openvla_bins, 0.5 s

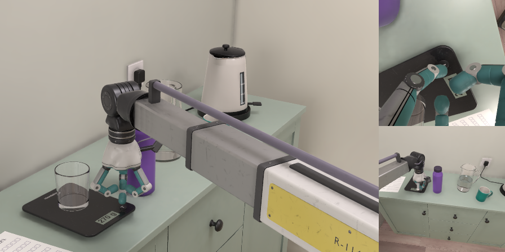R -155 168 1440, -3 93 37, 2 37 -93, 10, tips 0 0 147, 17 10 108, -17 10 108. Camera 730, 3 -93 -37

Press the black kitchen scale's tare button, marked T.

128 134 131 128 128 128 18 128 128 128 128 128 128 128 128 128
